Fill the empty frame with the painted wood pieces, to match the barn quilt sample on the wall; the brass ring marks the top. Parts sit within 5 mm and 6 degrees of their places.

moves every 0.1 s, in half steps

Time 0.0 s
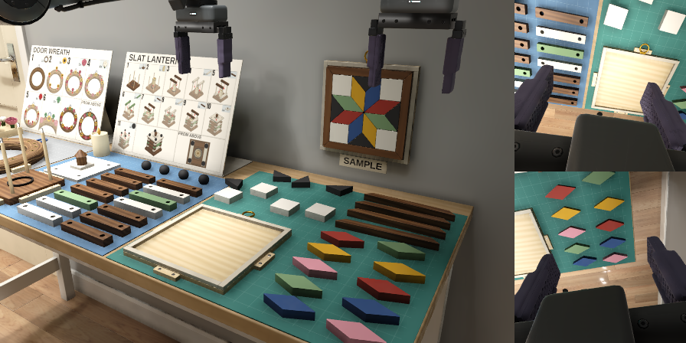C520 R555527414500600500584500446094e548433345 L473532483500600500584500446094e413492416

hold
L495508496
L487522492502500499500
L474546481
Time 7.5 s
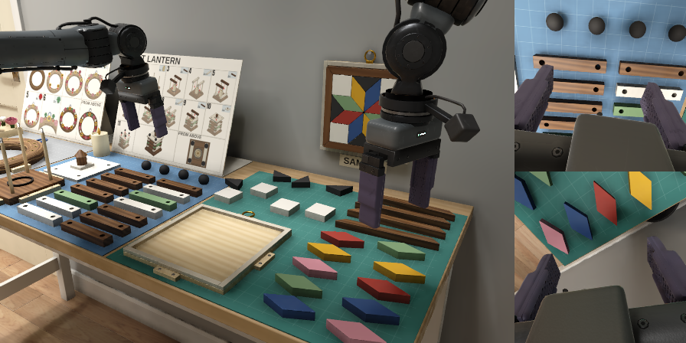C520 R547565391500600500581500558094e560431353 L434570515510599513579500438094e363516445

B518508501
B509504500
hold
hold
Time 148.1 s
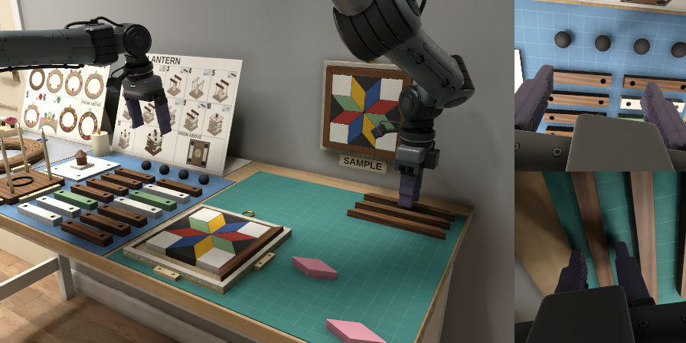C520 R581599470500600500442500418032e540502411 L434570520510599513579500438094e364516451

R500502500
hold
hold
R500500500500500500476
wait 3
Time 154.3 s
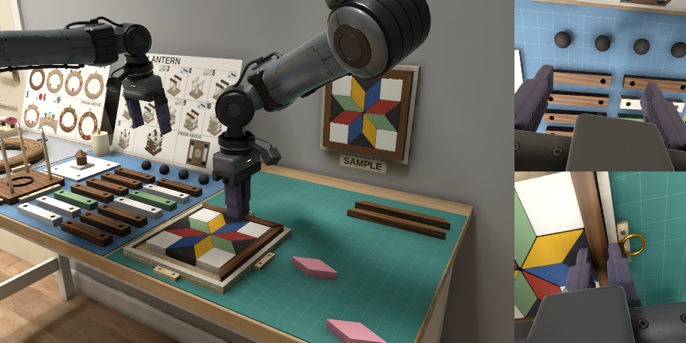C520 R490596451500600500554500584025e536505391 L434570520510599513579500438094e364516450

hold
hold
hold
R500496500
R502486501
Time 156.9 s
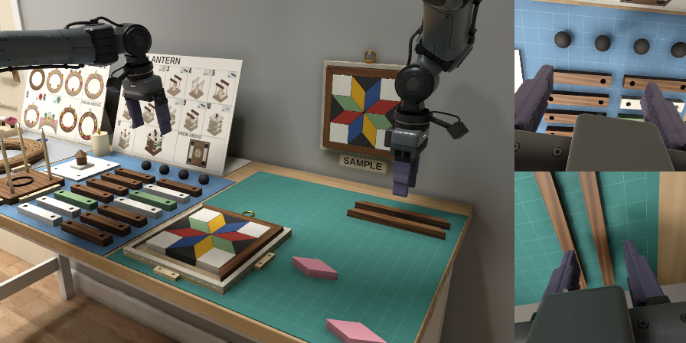C520 R574587460500600500554500584048e557485396 L434571520510599513579500438094e364516451

R500508500500500500484
R500522500
R497538500
R498548499
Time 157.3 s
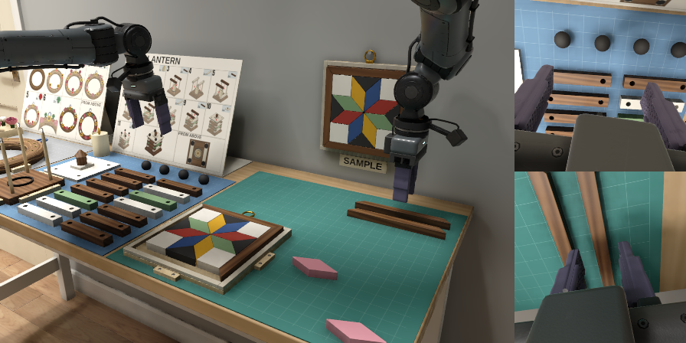C520 R574592460500600500554500584032e556487397 L434571520510599513579500438094e364516451

R500544500
R500530500
R502516501
hold
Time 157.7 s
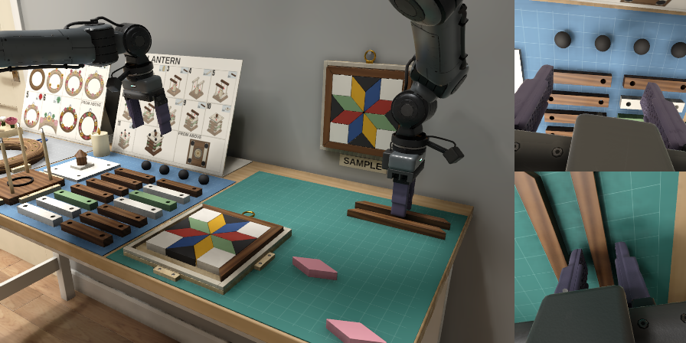C520 R574599460500600500554500584032e554490400 L434570520510599513579500438094e364516451

R500500500
hold
hold
R500500500500500500476
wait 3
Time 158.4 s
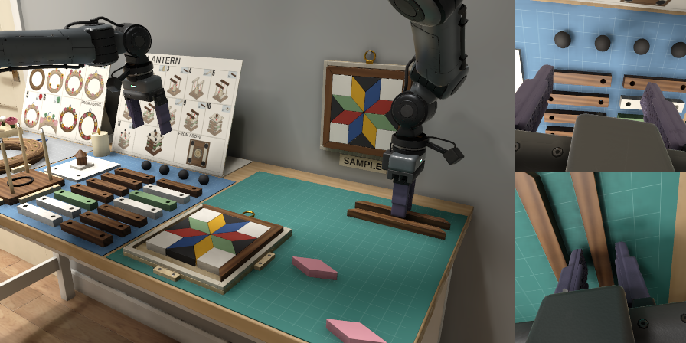C520 R574599460500600500554500584031e553490400 L434570520510599513579500438094e364516450

hold
hold
hold
hold
R500494500
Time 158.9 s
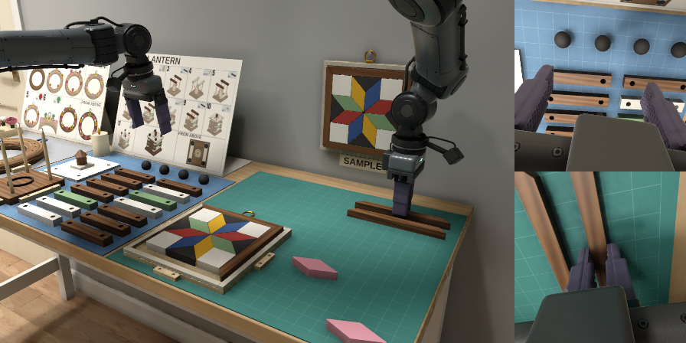C520 R574599460500600500554500584016e553490400 L434570520510599513579500438094e364516450

R500486500
R501478498
R498470499
R485466494
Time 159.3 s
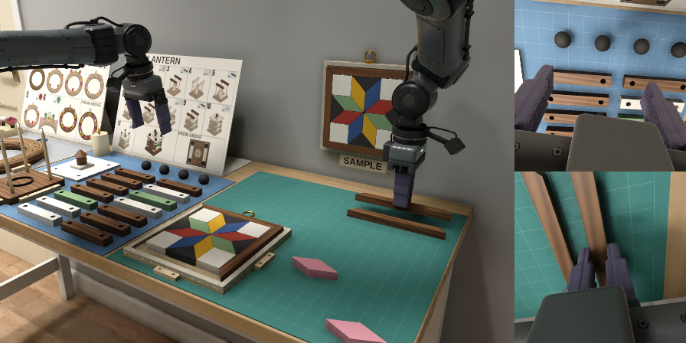C520 R574593460500600500554500584016e555488398 L434570520510599513579500438094e364516450

R461470482
R432476469
R407482458
R392486452
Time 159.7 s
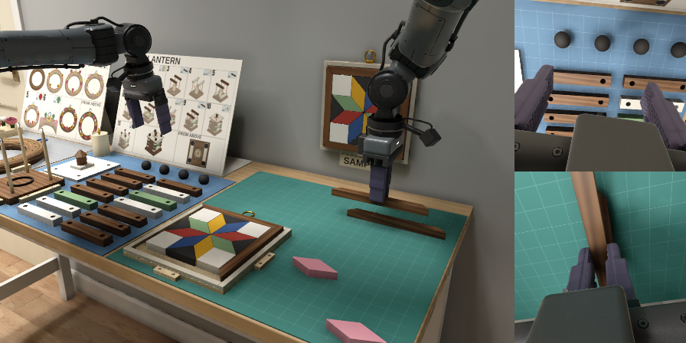C520 R557588452500600500554500584016e555485387 L434571520510599513579500438094e364516450

R385488451
R385490451
R387492452e492496467
R387494452e488500472
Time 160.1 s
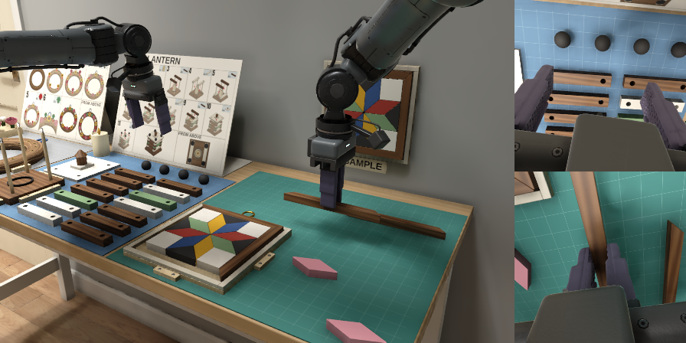C520 R531586441500600500554500584016e553484377 L434571520510599513579500438094e364516450

R387498452e482508473
R384500449
R385502451
R385506451
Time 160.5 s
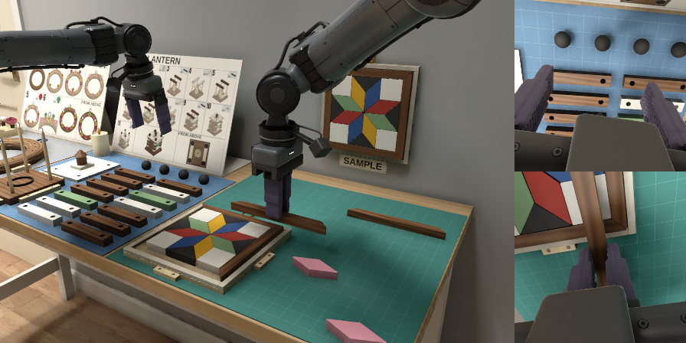C520 R506586430500600500554500584016e548487371 L434570520510599513579500438094e364516450

R385510451
R385510451
R384512452
R390514454
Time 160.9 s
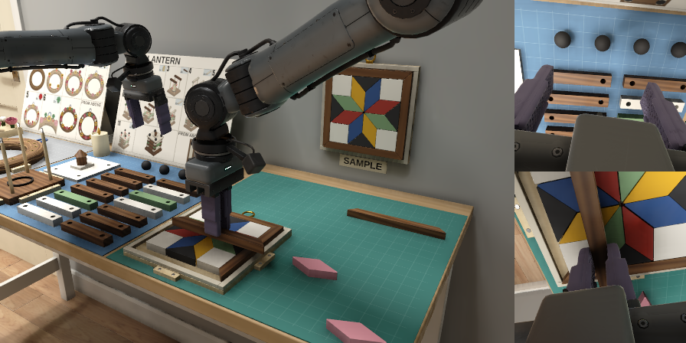C520 R479589419500600499554501584016e541492367 L434571520510599513579500438094e364516450

R402512458
R427510468
R457506482
R480502491
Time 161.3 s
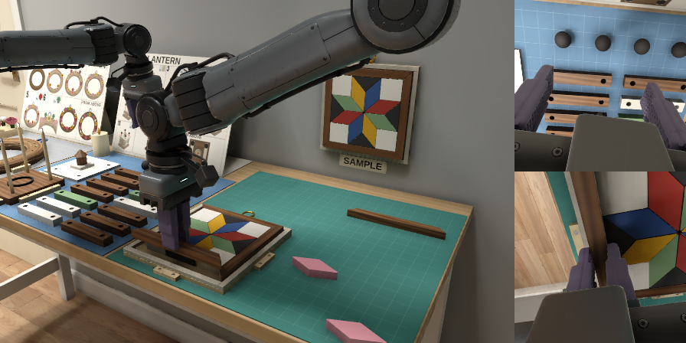C520 R466591413500600500553500585016e538498374 L434570520510599513579500438094e364516451

hold
hold
hold
hold
R500506500
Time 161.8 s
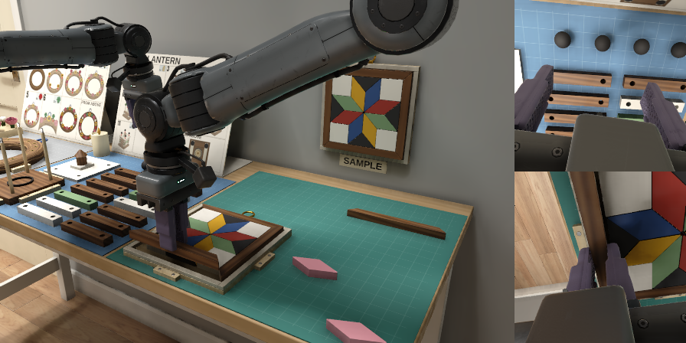C520 R465591412500600500554500584016e538498374 L434570520510599513579500438094e364516450

R500514500
R500516500
R500516500
R502512501
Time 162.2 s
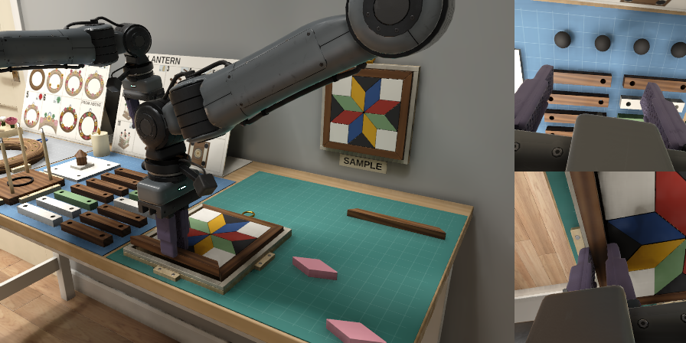C520 R465594412500600500554500584016e537499374 L434570520510599513579500438094e364516450

R500504503
R503500502
hold
R502502501
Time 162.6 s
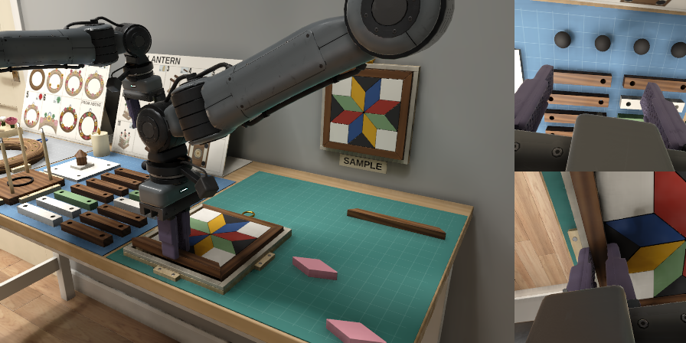C520 R466595413500600500554500584016e537499374 L434570520510599513579500438094e364516450

R500504500
R500506500
R500508500
hold
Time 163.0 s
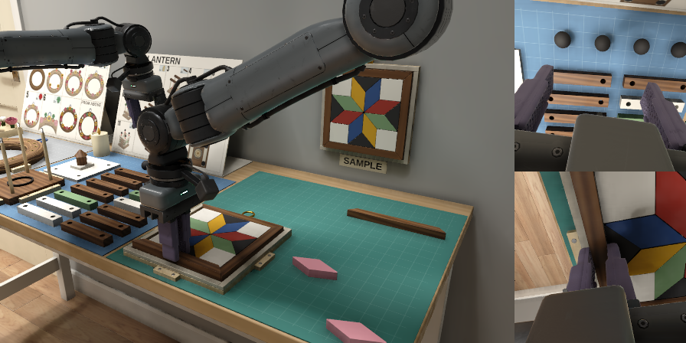C520 R466596413500600500554500584016e536499374 L434571520510599513579500438094e364516450

hold
hold
R500500500500500500510
R500500500500500500508
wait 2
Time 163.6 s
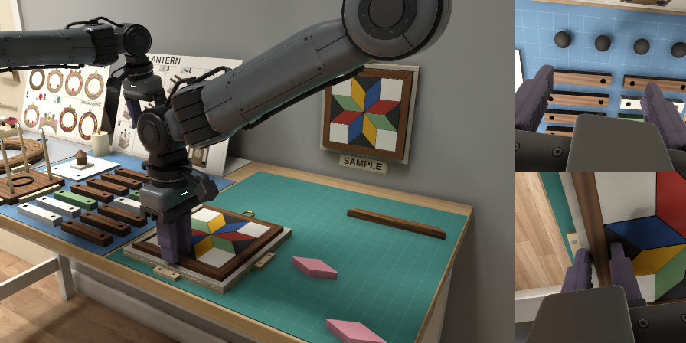C520 R466596413500600500554500584026e536500374 L434570520510599513579500438094e364516450

hold
hold
R500494500
R500486500
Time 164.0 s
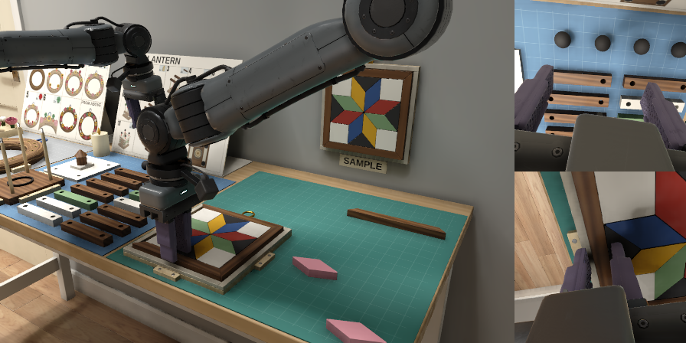C520 R466595413500600500554500584024e537499374 L434570520510599513579500438094e364516450

R506476502
R515466506
R537462514500500500524
R568464526e517462458
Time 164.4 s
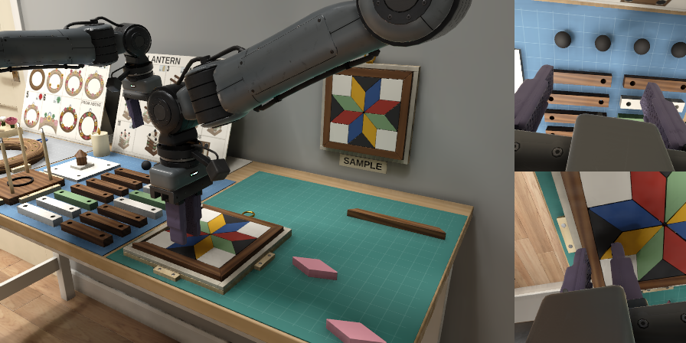C520 R472588415500600500554500584024e539495371 L434570520510599513579500438094e364516450

R593470534
R610480539
R615486538
R616490541
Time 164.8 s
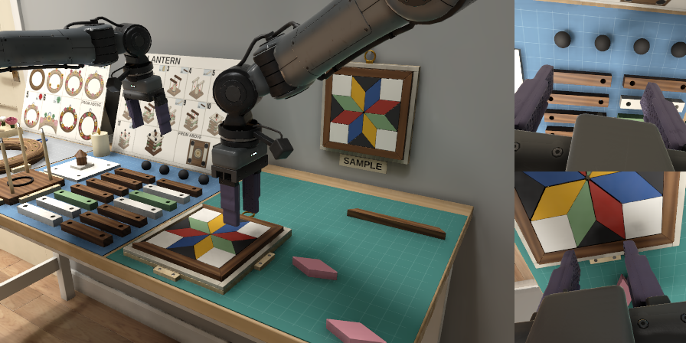C520 R496583424500600500554500584048e542488364 L434571520510599513579500438094e364516450

R615492542e537476524
R613496541
R616498541
R613502541
